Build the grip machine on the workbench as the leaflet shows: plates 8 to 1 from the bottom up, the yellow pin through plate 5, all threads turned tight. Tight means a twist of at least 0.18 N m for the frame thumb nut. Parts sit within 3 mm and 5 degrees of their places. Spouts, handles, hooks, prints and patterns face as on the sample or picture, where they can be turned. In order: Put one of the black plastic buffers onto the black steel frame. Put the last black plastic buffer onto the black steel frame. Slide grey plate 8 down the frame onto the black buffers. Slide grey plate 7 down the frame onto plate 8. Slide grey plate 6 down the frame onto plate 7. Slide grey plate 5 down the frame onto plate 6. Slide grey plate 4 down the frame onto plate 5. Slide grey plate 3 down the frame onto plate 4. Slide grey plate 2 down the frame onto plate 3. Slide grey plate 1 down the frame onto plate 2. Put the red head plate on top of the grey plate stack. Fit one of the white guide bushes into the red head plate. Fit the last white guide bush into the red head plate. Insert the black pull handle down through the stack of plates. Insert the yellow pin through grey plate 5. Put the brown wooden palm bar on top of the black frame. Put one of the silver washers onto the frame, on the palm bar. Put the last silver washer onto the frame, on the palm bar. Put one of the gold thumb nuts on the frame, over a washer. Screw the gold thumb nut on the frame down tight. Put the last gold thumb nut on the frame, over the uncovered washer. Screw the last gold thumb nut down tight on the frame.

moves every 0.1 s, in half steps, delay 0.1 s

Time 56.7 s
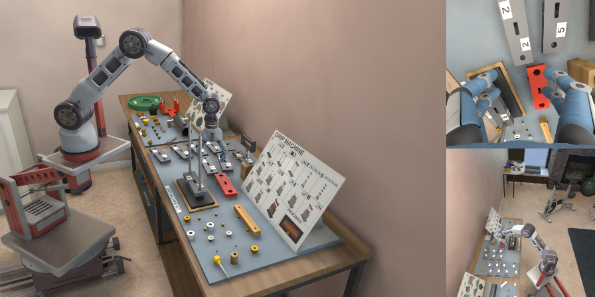C526 R492668569501600498600499510077t519454646i518547647m482547647r482454646e418547575

R435506591
R436508589
R436506589502498501500
R436506589
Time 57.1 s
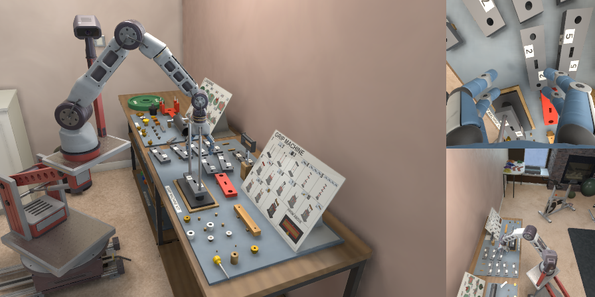C526 R479669588501600498599499512077t519454646i518547647m482547647r482453646e411541584

R435506591502496501500
R436508589
R436508589501498503500
R439508588501498503500
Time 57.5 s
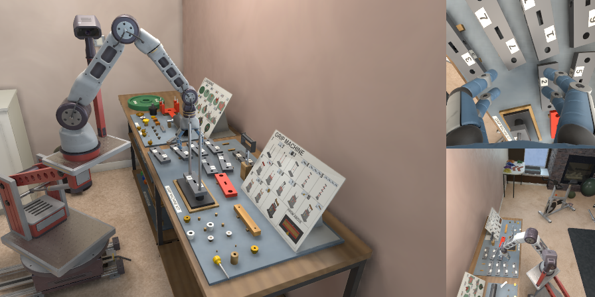C526 R465671607501600499599499514077t519454646i518547647m482547647r482453646e404537593

R444512579502498501500
R460524553502498501500
R480534529
R494526510
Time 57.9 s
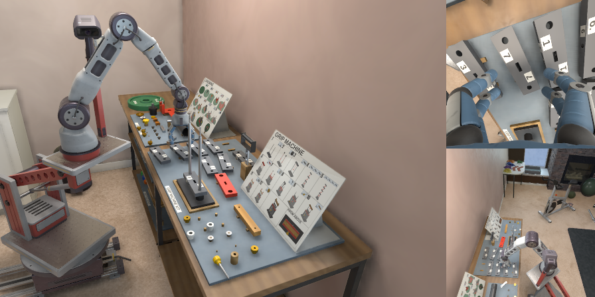C526 R454673622501600499599500515077t519454646i518547647m482547647r482453646e400536602

R497510503
hold
hold
R502516501
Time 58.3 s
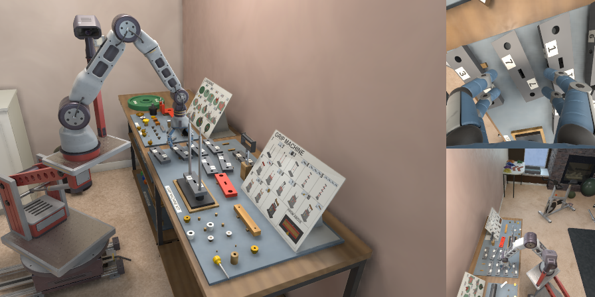C526 R453677624500600499599500515077t519454646i518547647m482547647r482453646e402538603

R502534501
R502546501
R503544499
R503536499
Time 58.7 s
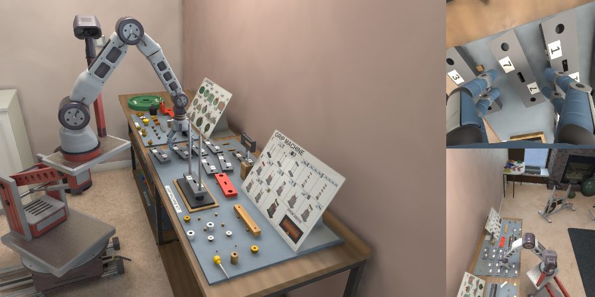C526 R453683624500600500599500515077t519454646i518547647m482547647r482453646e406541605

R500526500
R498520499
R500518500
R500512500
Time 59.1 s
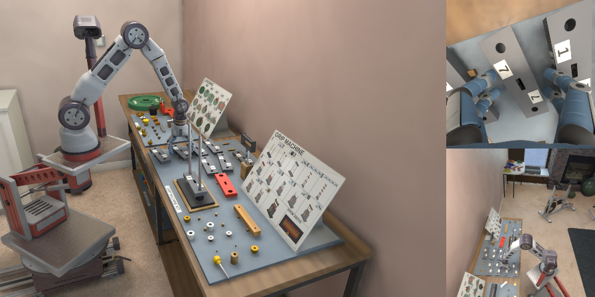C526 R453689624500600500599500515077t519454646i518547647m482547647r482453646e410545606

hold
Ri500502500
Rt500502500i500498500m500498500r500502500
Rt500505500i500495500m500495500r500506500
hold
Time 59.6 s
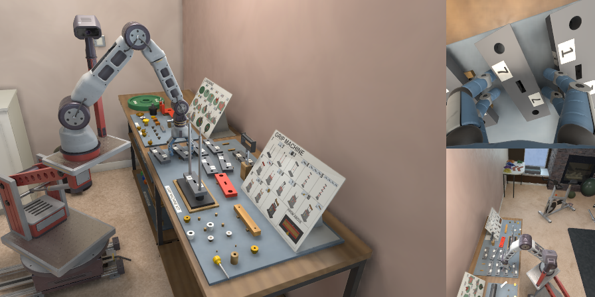C526 R453690624500600500599500515076t519454646i518546647m482547647r482454646e411545607

Rt500505500i500495500m500495500r500505500
Rt500499500i500495500m500501500r500505500
Rt500499500i500495500r500505500
Ri500495500r500505500
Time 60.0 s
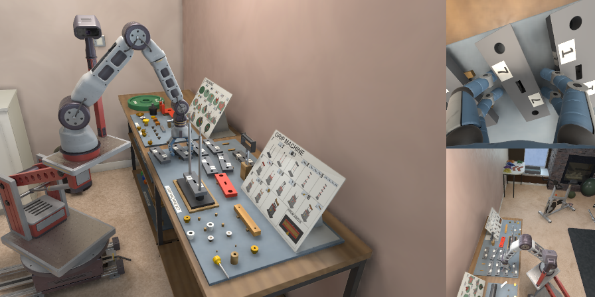C526 R453690624500600500599500515068t519457647i518540647m482544647r482460646e411546607

Ri500495500r500505500
Ri500495500r500505500
Ri500495500r500505500
Ri500495500r500505500
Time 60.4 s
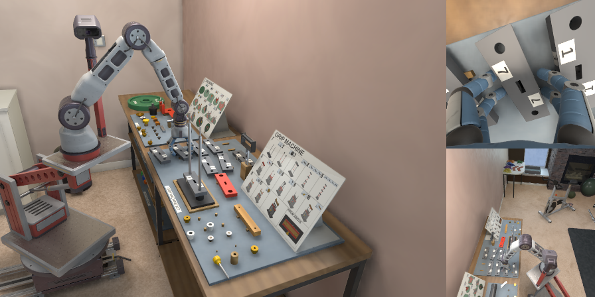C526 R453690624500600500599500515063t519456647i518535647m482545647r482465646e411546607

Ri500495500r500505500
Ri500495500r500505500
Ri500495500r500505500
Ri500495500r500505500
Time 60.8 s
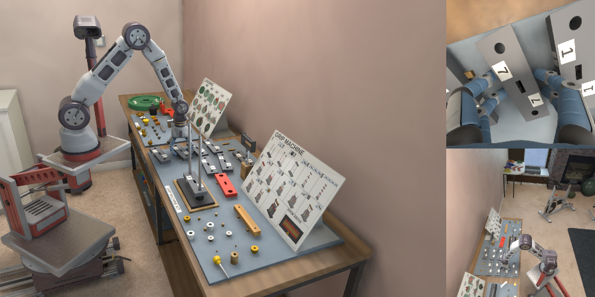C526 R453690624500600500599500515058t519456647i518529647m482545647r482471646e411546607

Rt500501500i500499500m500499500r500501500
Rt500512499i500484496m500483499r500515496
Rt500523496i500470488m500467494r500529489
Rt500531493i500461481m500458488r500539482
Rt500529493
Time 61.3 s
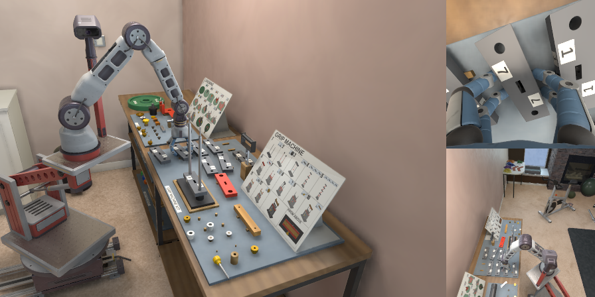C526 R454691624500600500599500515052t519458646i518526647m482542647r482474646e411546607

Rm500461489
hold
Rt500527494i500462482
R500496500
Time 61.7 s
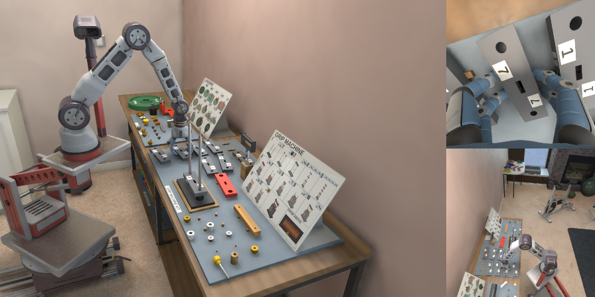C526 R453691624500600500599500516050t519460646i518526646m482540646r482474646e411546607

R500478500
R500456500
R503432499
R505412493
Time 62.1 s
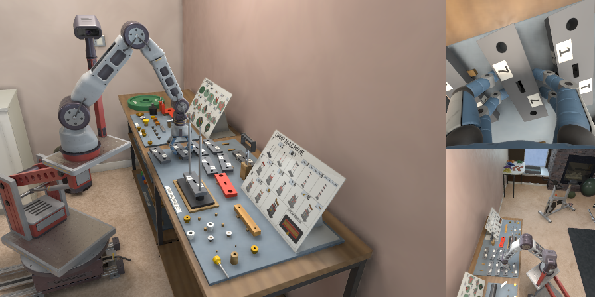C526 R453687624500600499599500515050t519460646i518526646m482540646r482474646e409544606

R507402477
R511398461500502500500t500522494m500467490r500538482
R515398450
R517396444500504500500m500470491r500540481
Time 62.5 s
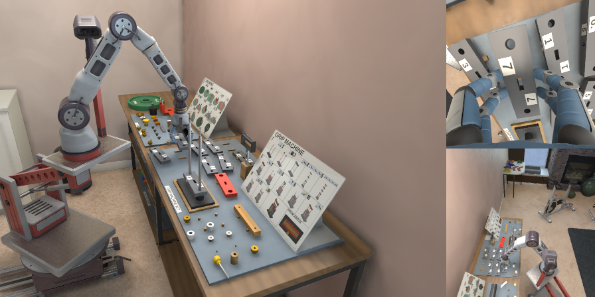C526 R455669619500600500599500515047t518465646i518527647m482534646r482472647e398534599

R516398442t500522494m500468489
R515400444500502500500
R515398444500504500500
R517396444
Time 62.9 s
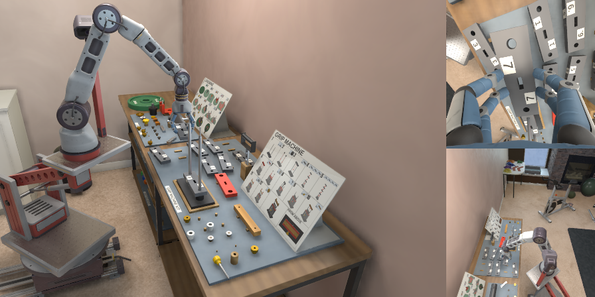C526 R458649608500600500599500513047t518465646i518527647m482534646r482472647e387527590

R517396444500502500500
R518398443500502500500
R516396442500504500500
R516398442
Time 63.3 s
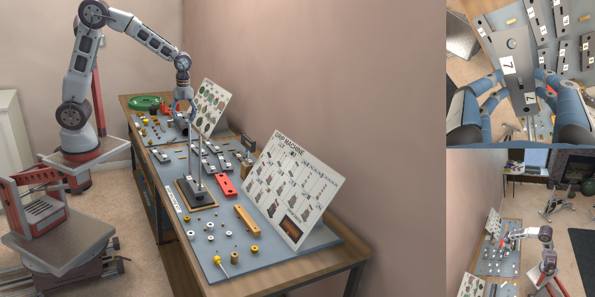C526 R461629596500600501599500511047t518465646i518528647m482534646r482472647e378523584

R516400442498504499500
R518406436
R521422422500504500500
R527444407
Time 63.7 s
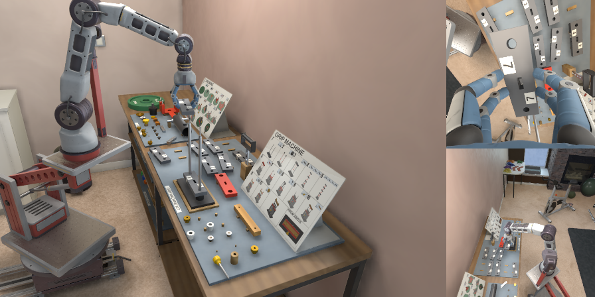C526 R464611585500600500600500508047t518465646i518527647m482534646r482472647e373522580

R528466397500504500500
R530478394
R531488392498502499500
R531492392498504499500
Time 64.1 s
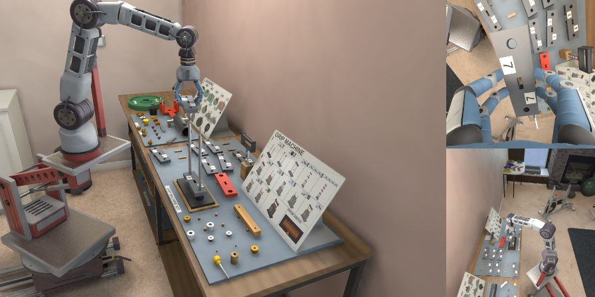C526 R469602565500600501600500506047t518465646i518527647m482534646r482472647e378523575

R528494393
R527498401
R521510429498502499500
R511520459
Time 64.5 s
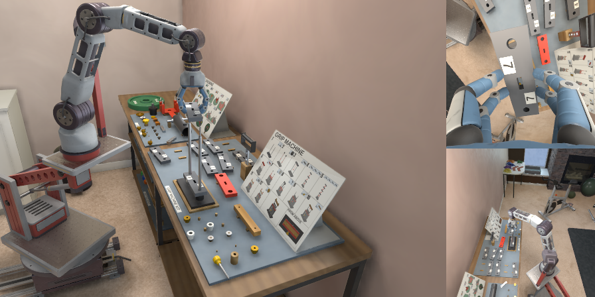C526 R476601540500600501600500504047t518465646i518527647m482534646r482472647e387527567

R504514484
hold
R499494502500500500500
hold
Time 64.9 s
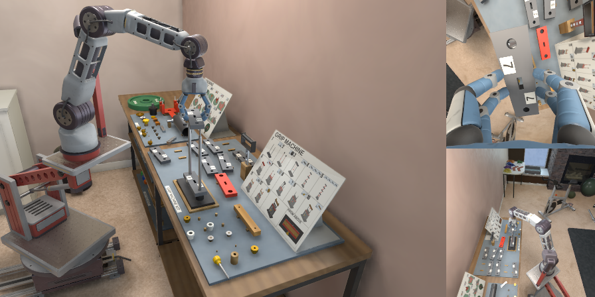C526 R478605534500600500600500503047t518465646i518527647m482534646r482472647e389529564

hold
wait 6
R499494502498502499500
hold
hold
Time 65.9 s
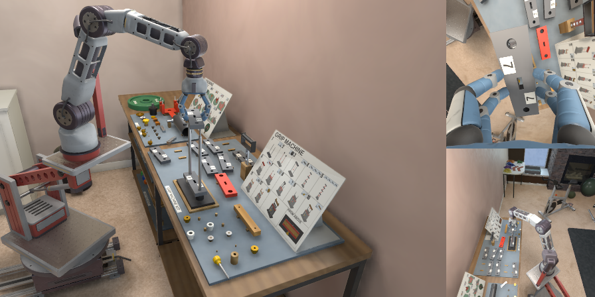C526 R478606535500600499600500502047t518465646i518527647m482534646r482472647e389529564

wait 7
R500496500
hold
R500498500
hold
R497500501
hold
hold
R500500500
R500494500
hold
hold
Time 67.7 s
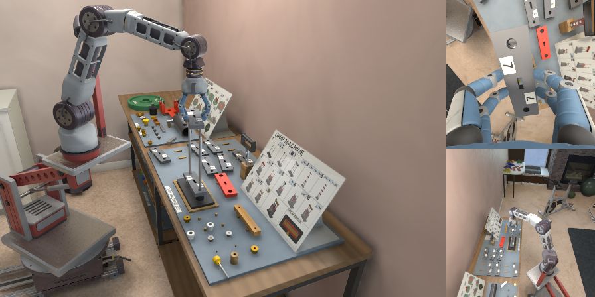C526 R478606535500600499600500502047t518465646i518528647m482534646r482472647e389529565

hold
R500492500
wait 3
Rt500521495i500462483m500470491r500538483
R500500500t500510498i500480494m500485497r500520494
Rt500499500i500499500m500500501r500501500
Ri500501500m500501500r500499500
hold
Rt500499500i500500499m500500499
Ri500501500m500501500r500499500
Rt500497500i500502500m500502500r500498500
Rt500498500m500503500
Rt500499500m500501500
Rt500501500i500503500r500497500
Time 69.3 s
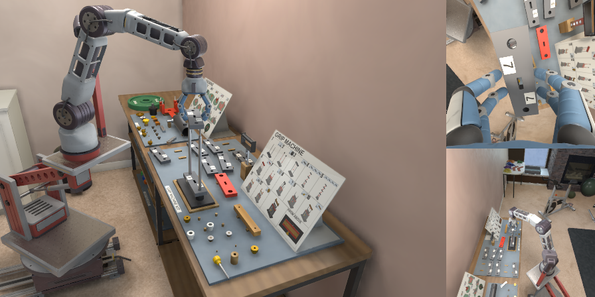C526 R478606535501600499600500502055t518461646i518532647m482538646r482468647e389529565

Ri500506499m500499500r500495499
Rt500502500
Rt500501501i500504500
Rt500498501i500505500m500503500r500495500
Rt500493500i500507500m500507500r500493500
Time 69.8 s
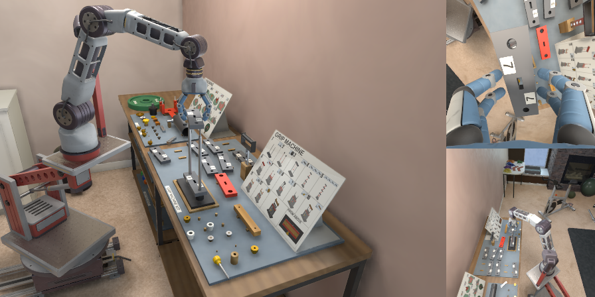C526 R478606535500600499600500502059t518462646i518537646m482538646r482463646e389529565

Rt500490500i500510500m500510500r500490500
Rt500491500i500509500m500509500r500491500
hold
hold
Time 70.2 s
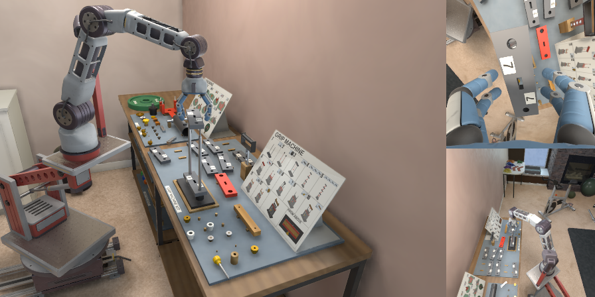C526 R478606535500600499600500502077t518453647i518546647m482546646r482454647e389529565

hold
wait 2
R500504500500506500500
R500506500500510500500
R500506500500512500500
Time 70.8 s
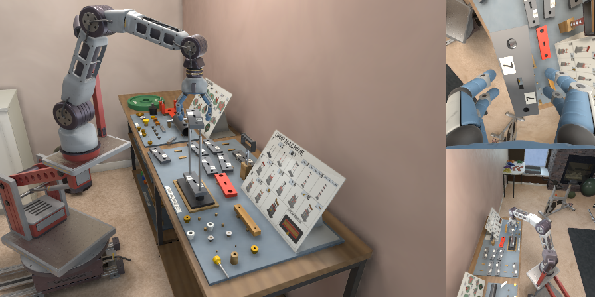C526 R478606535501600499600499501081t518451647i518548647m482548646r482451647e389529565

R498504499500512500500
R498502499500512500500
R498500499500512500500
R500500500502512501500
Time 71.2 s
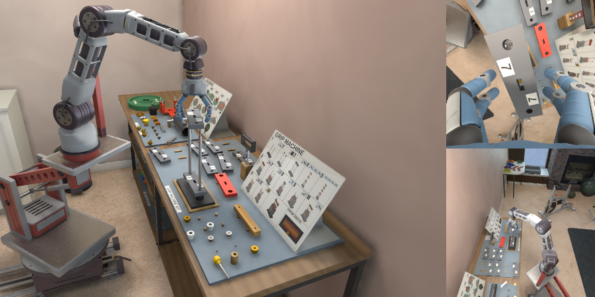C526 R478607535501600499600499492081t518451647i518548647m482548646r482451647e389529565

R500502500502512501500
R500502500500512500500
R499502502500512500500
R500502500500512500500
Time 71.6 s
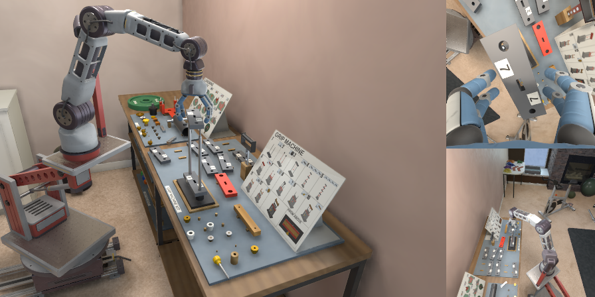C526 R478607535500600500599500483081t518451647i518548647m482548646r482451647e389529564

R498502499500512500500
R498500499
hold
hold
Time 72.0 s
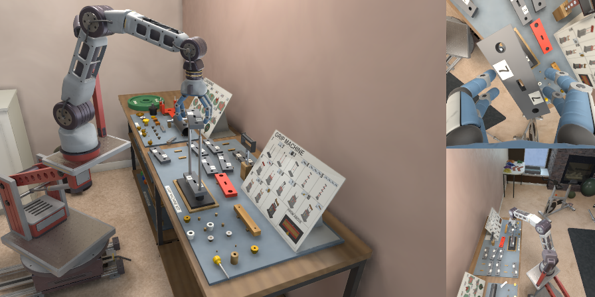C526 R477607535500600500597500476081t518451647i518548647m482548646r482451647e389529564

R502504501
R502508501t500503500i500498500m500498500r500502500
Rt500506500i500495500m500495500r500505500
hold
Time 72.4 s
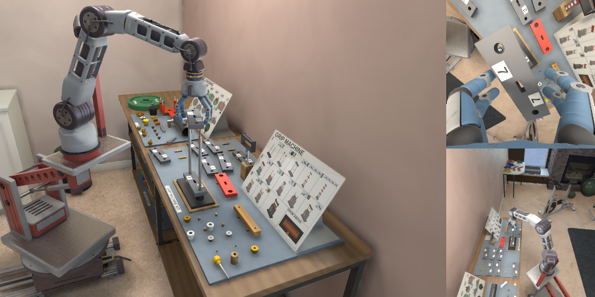C526 R478608535500600500597500476080t518452647i518548647m482548646r482452647e390529564

Rt500503500i500495500m500494500r500505500
Rt500502500i500495500m500499500r500505500
Rt500498500i500495500r500505500
Ri500495500r500505500
Ri500495500r500505500
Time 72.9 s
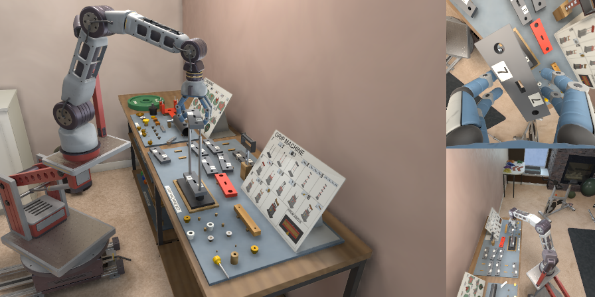C526 R478608535500600500597500476070t518456647i518541647m482545646r482459647e390529564

Ri500495500r500505500
Rt500499500i500495500r500505500
Ri500495500r500505500
Ri500495500r500505500
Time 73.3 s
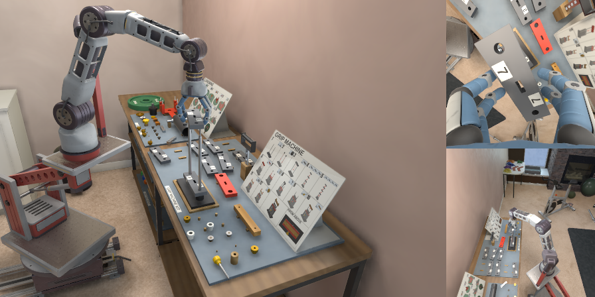C526 R478608535500600500597500476066t518454647i518536647m482545646r482464647e390529564

Ri500495500r500505500
Ri500495500r500505500
Ri500495500r500505500
Ri500495500r500505500
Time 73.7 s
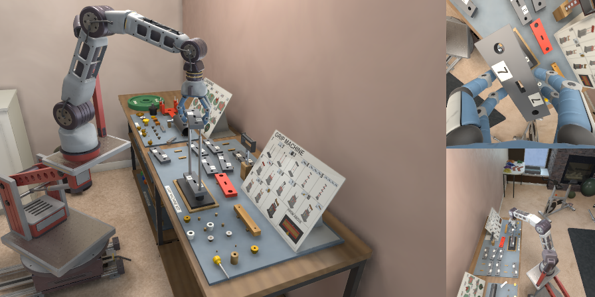C526 R478608535500600500597500476061t518454647i518530647m482545646r482470647e390529564

Ri500495500r500505500
Rt500501500i500499500m500498501r500501500
Rt500512499i500484495m500483498r500515495
Rt500523497i500470488m500467494r500530488
Rt500530493i500461481m500457487r500539481
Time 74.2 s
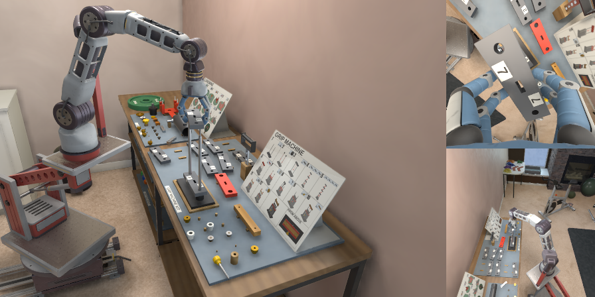C526 R478608535500600500597500476054t518457647i518526646m482543646r482474646e390529564

Rt500528494i500462482m500459488
hold
Rt500526494
Rm500461489
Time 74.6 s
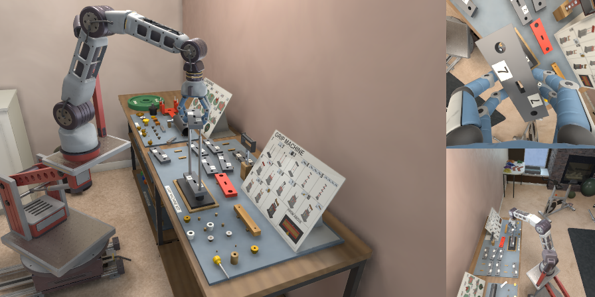C526 R478609535500600500597500476051t518459646i518526646m482541646r482474646e390529564

hold
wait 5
R500488500500498500500
R500482500500496500500
R500480500500490500500
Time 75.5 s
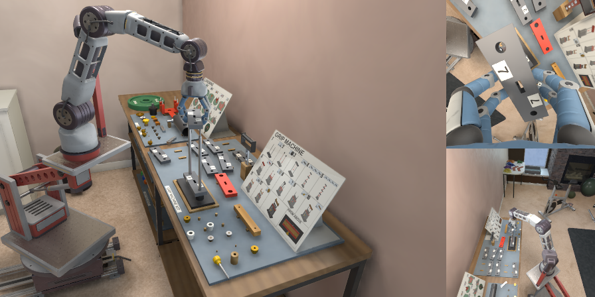C526 R478608535500600500597500476050t518460646i518526646m482540646r482474646e390529564

R500484500500484500500
R500482500500482500500
R500484500500484500500
R500486500500484500500
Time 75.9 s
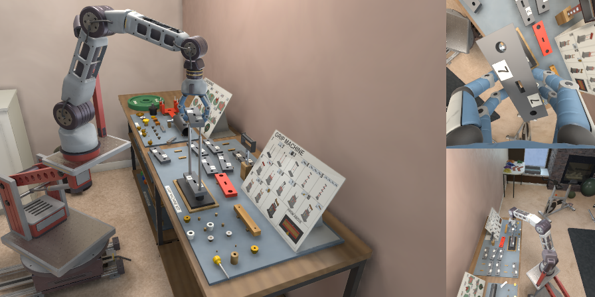C526 R478606535500600500599500486050t518460646i518526646m482540646r482474646e389529564

R500492500500482500500
R500490500500482500500
R500490500500486500500
R500492500500492500500
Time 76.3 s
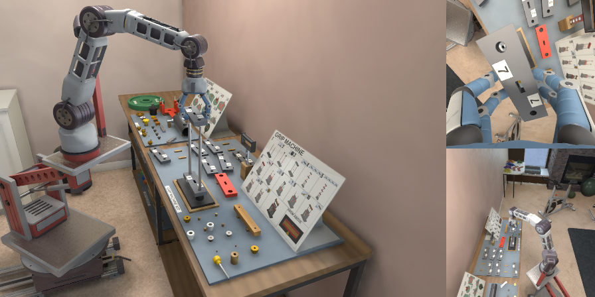C526 R478605535500600500600500497050t518460646i518526646m482540646r482474646e389529564

hold
hold
R499492502
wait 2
R500502500500498500500
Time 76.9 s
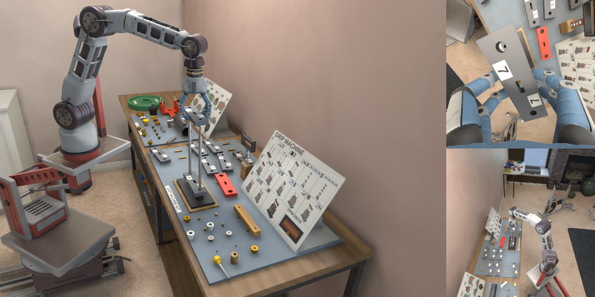C526 R478605535500600500600500502050t518460646i518526646m482540646r482474646e389529564

R500510500500496500500
R498518499
R498520499
R500524500
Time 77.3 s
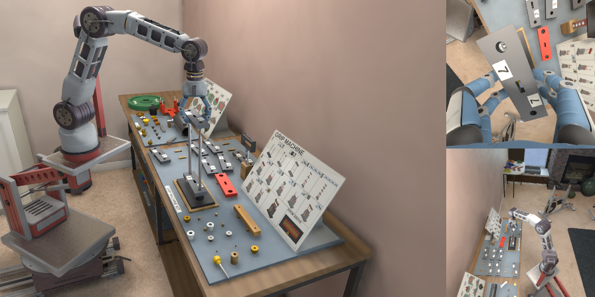C526 R478609535500600500600500504050t518460646i518526646m482540646r482474646e390529564

R500524500
R500524500
R498526499
R500526500
